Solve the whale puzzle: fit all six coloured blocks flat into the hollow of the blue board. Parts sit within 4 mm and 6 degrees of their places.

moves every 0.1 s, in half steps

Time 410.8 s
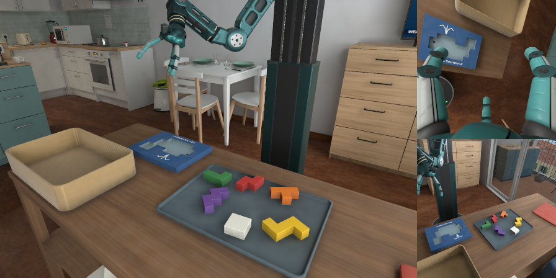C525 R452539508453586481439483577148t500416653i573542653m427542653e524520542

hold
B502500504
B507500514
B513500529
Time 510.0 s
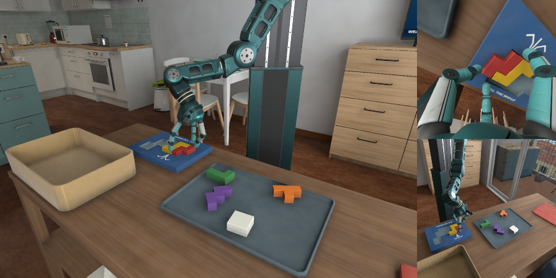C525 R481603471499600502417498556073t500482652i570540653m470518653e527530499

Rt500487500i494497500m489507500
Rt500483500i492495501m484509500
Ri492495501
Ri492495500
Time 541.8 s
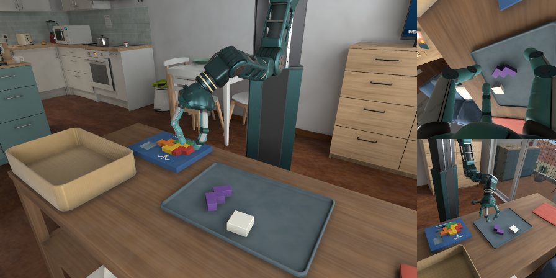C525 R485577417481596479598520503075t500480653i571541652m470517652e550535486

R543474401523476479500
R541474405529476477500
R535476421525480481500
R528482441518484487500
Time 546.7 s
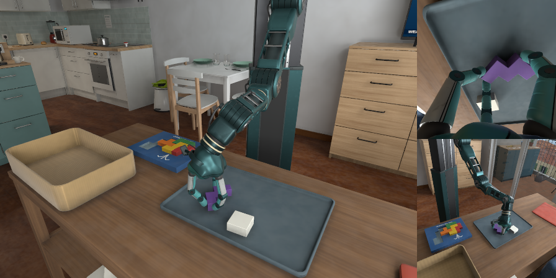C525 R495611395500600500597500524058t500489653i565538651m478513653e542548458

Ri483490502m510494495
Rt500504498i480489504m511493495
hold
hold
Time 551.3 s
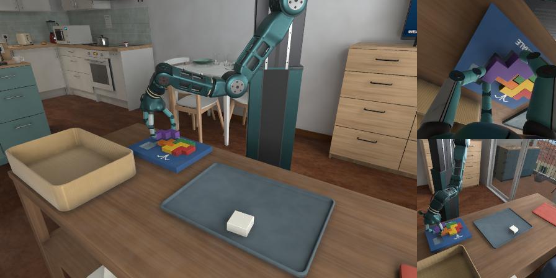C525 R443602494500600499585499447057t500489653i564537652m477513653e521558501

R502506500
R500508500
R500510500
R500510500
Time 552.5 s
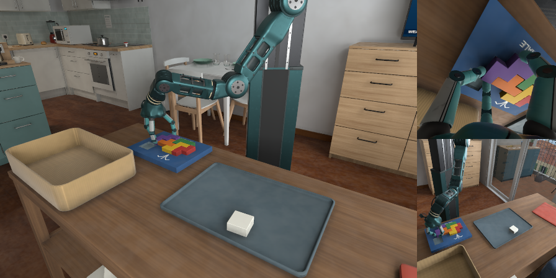C525 R443608494501600499585499447057t500489653i564537652m477513653e521558501

R500506502
hold
Rt500501500i497498501m503498500
Ri495497501m505497499
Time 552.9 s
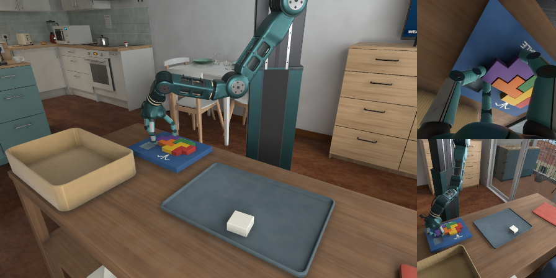C525 R443609494501600498585499447058t500489653i564537652m477513653e521558501

Ri493496501m508496498
R502502502t500501499i490494502m510494497
Rt500502498i487493502m512493496
Ri484491502m514492495
hold
Rt500487500i505503501m494504500
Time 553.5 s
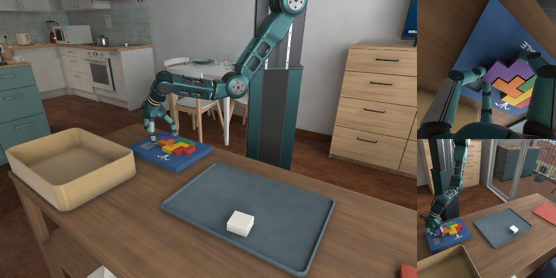C525 R443609494500600498585499447057t500489652i564537652m478513653e522558501

Rt500487498i503502501m491505500
Rt500485499i503502502m488507500
Rt500498501i504502500m492505500
Rt500504501i502501499m498501500
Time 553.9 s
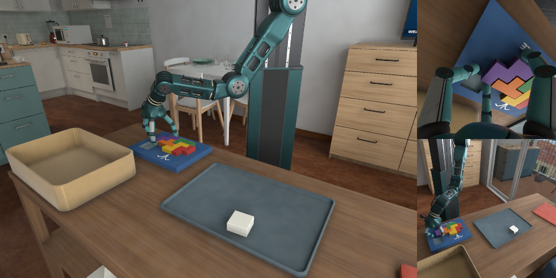C525 R443609494501600499585499447076t500475651i569540653m470517653e522558502

Rt500506501m502499501
Rt500507500m507496501
Rt500503500m511494501
Rt500501500m511493500
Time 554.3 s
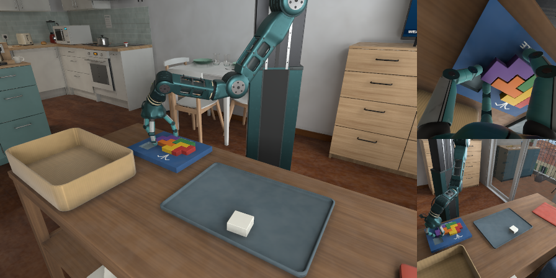C525 R443609494501600498585499447069t500483652i569540652m474515654e522558501

hold
Rm504498498
Rt500498501m500500497
Rm494503497
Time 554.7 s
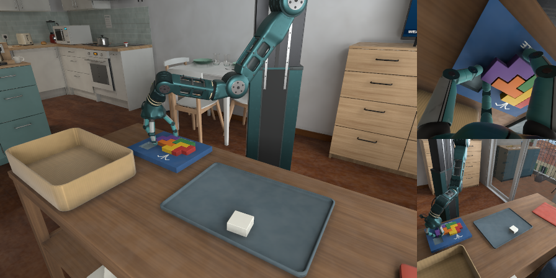C525 R443609494501600498585499447067t500483652i569540652m477513654e522558501

R500494502t500497501m491505497
R500484500t500497501m491505497
R500476500t500499500m497502500
R500474500t500501500m502499502
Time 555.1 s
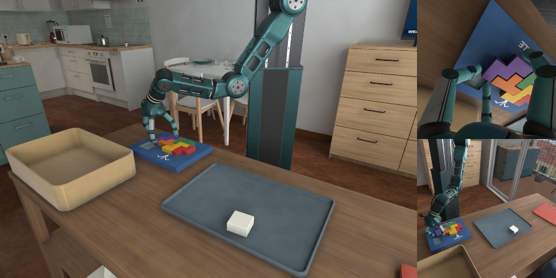C525 R443606494501600499585499447075t500480653i569540652m468518651e521558501

R500478500t500502500m504497502
hold
hold
Ri500500501
hold
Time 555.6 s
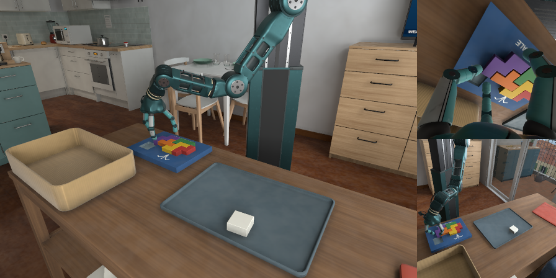C525 R443603494501600499585499447071t500482653i570540652m473516653e521558501

Rt500483499i488493502m494504500
Rt500482500i478487505
Rt500481500i478487504
Rt500480500i480488501
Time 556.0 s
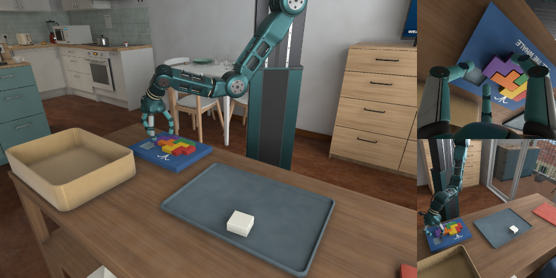C525 R443603494501600499585499447072t500462653i550529657m467519653e521558501

hold
Ri491495498
Ri492496497
Ri493496497
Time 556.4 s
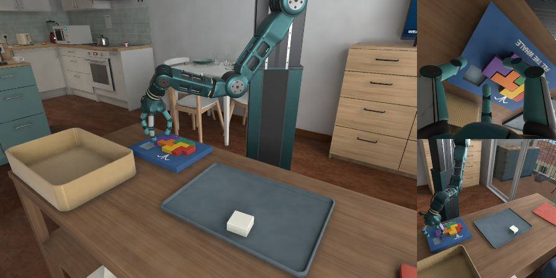C525 R443603494501600499585499447071t500450653i537521654m466519653e521558501

hold
hold
R511494484498496504500
R523486463498490508500
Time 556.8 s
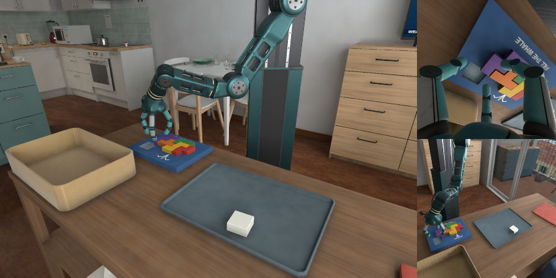C525 R445602492499600498586500449069t500450653i534519653m466519653e522558501

R540480439497484516500
R551474420495480524500
R559474412495476526500
R559476412495476526500
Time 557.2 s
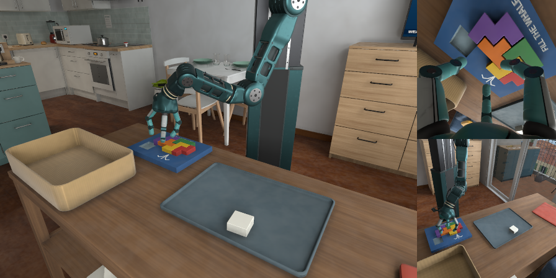C525 R455597475482598493592514463069t500450653i534519653m466519653e536565499

R557482410493474522500
R557486410493474518500
R557490410492474512500
R555492410494474508500
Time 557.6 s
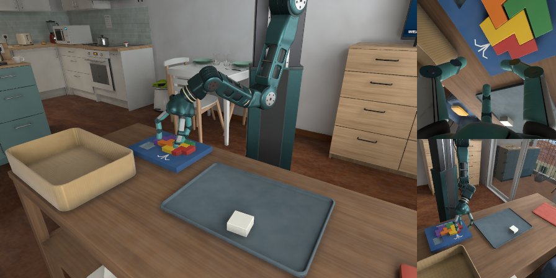C525 R467594455472595484595525480069t500450653i534519653m466519653e548569498

R555494408498472504500
R555498408500472500500
R555500408498472500500
R555502410498474500500
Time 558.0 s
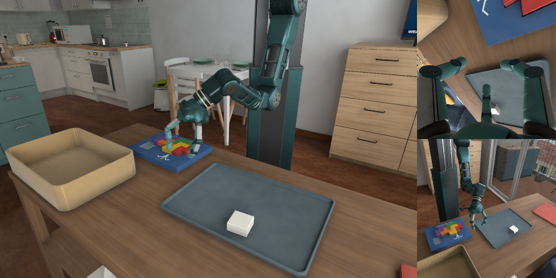C525 R479593435474594478596526500069t500450653i534519653m466519653e551569494

R557500410498474500500
R557500408500472500500
R557504408502472498500
R555506408502472498500
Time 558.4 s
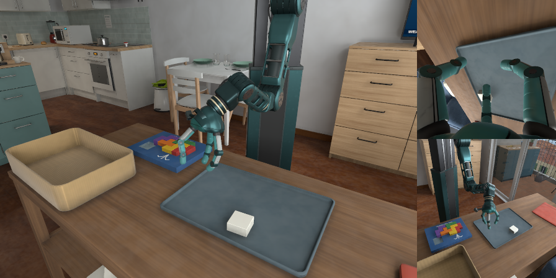C525 R492594415479595475595526519069t500450653i534519653m466519653e552568487

R555508410506474496500
R555510410512474492500
R555514408520474489500
R555518408524474487500
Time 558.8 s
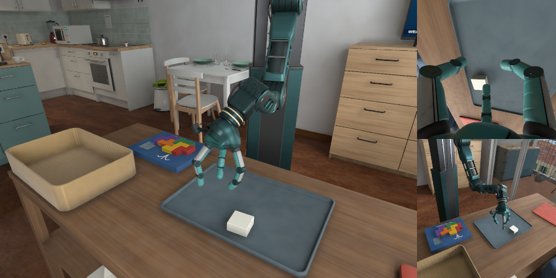C525 R504597396489598483590517540069t500450653i534519653m466519653e551562474

R553522410524476487500
R551522416522478487500
R540516437518482491500
R529512455512486494500
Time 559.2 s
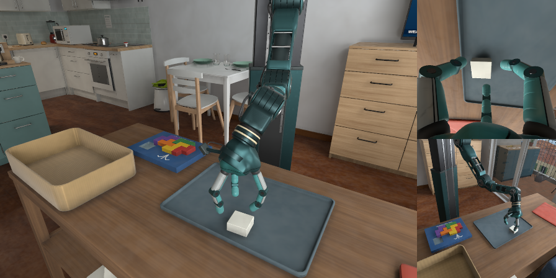C525 R514601380498600498584502554069t500450653i534519653m466519653e550548456

R517508473506492496500
R510504486502496498500
R506502492
R504502496
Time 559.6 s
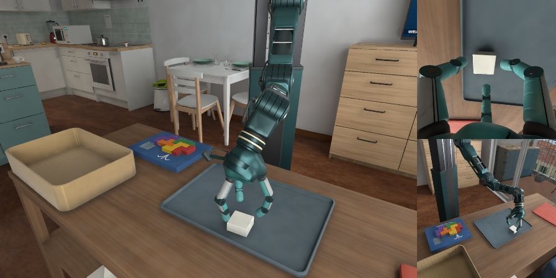C525 R516602377500600500582500557069t500450653i534519653m466519653e550543451

R502502498500500500500
hold
hold
hold
R498508500
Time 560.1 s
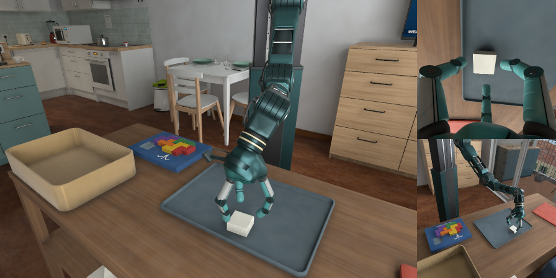C525 R517602377500600500582500557069t500450653i534519653m466519653e550543451

R500516502
R500524502
R500528502
R500526500
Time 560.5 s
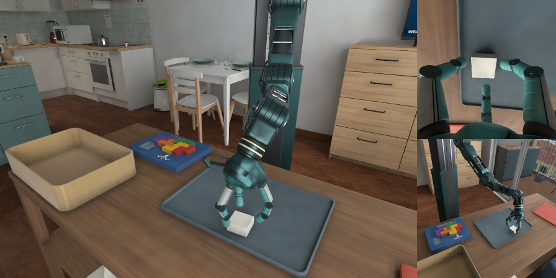C525 R516607377500600500582500557069t500450653i534519653m466519653e550543450

R500522500
R500514500
R500508498
hold
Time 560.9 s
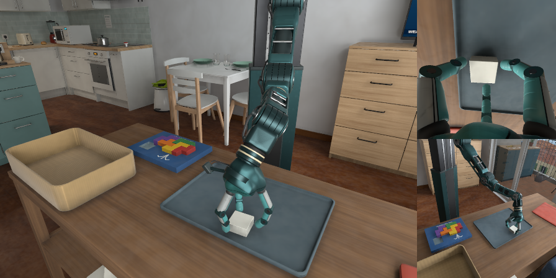C525 R516611377500600500582500557069t500450653i534519653m466519653e550542450

hold
hold
Rt500510500i492495500m510494500
hold
hold
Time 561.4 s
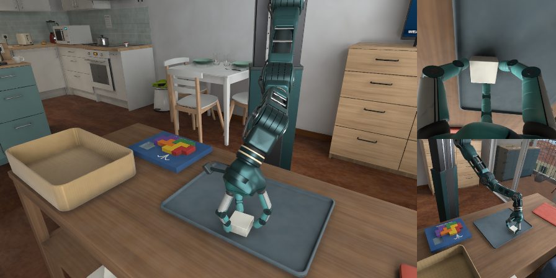C525 R516611377500600500582500557056t500457653i529516653m473516653e550542450

hold
Rt500504499i495497499m504498499
Rt500506498i492496498m505497498
Rt500507498i490494498m507496498
Rt500508498i489494497m508495497
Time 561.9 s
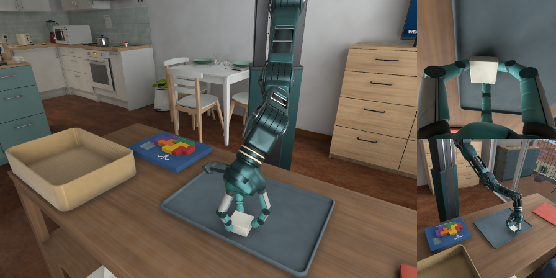C525 R516611377500600500582500557052t500458652i527516653m475514653e550542450

Rt500509498i488493496m509495497
Rt500510499i487492495m510494497
hold
hold
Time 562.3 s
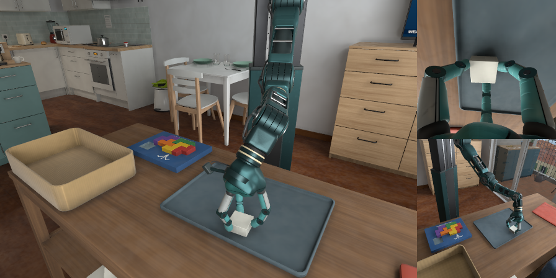C525 R516611377500600500582500557050t500458653i526515653m476514653e550542450

R500494500
R500486500
R500474500
R500466502
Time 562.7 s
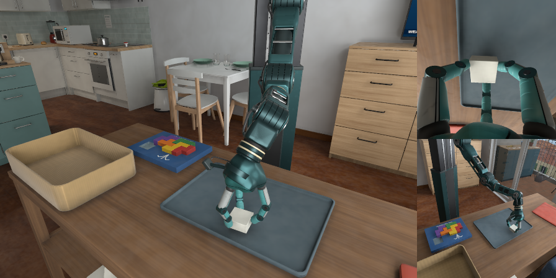C525 R516607377500600500582500557050t500458653i526515653m476514653e550543450

R500468502
R500476500
R500486500
R500492500
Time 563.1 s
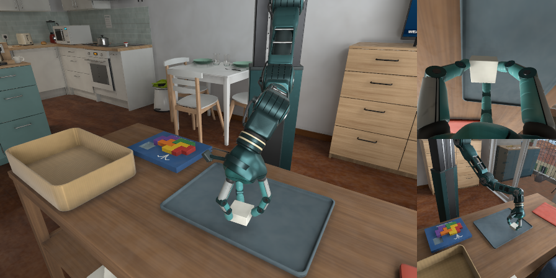C525 R516602377500600500582500557050t500458653i526515653m476514653e550543451

R500498500
hold
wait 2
R490494512498506502500
R477488529492514504500
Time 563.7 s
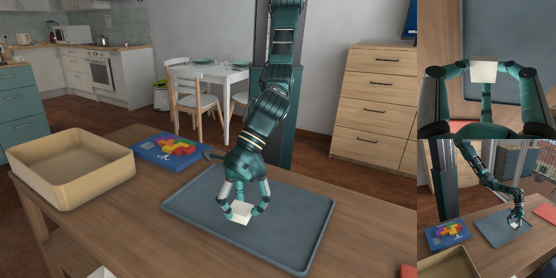C525 R516602378499600499583501556050t500458653i526515653m476514653e550544452

R460480555484524507500
R446472576476534509500
R439472588472538511500
R435476590472540511500
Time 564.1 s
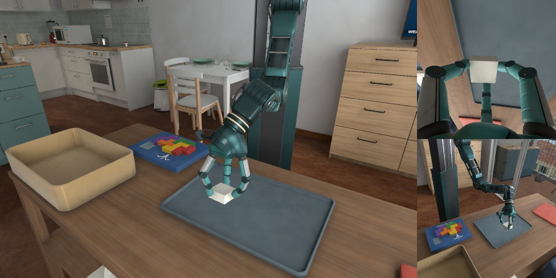C525 R505596392491598484593514535050t500458653i526515653m476514653e550557467

R433480590476542509500
R433484590480542507500
R433490590486542504500
R433494590492542500500
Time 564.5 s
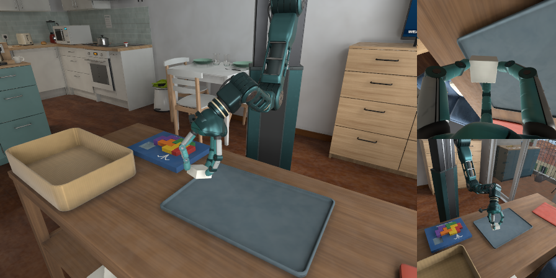C525 R490593411480594473598522502050t500458653i526515653m476514653e550565481

R433496590496542498500
R433498588498542496500
R433500590498542496500
R433498590498542496500
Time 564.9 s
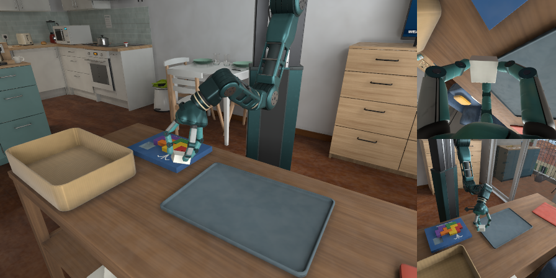C525 R475592431474594477594518471050t500458653i526515653m476514653e546566486

R433500590496544496500
R433502590496544496500
R435504590500542494500
R435506588502542492500
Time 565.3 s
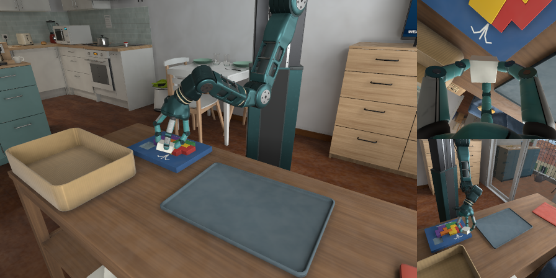C525 R461593450472594483580514442050t500458653i526515653m476514653e539564489

R435510588504542488500
R433514588503542484500
R433518588505540482500
R437522586505538482500
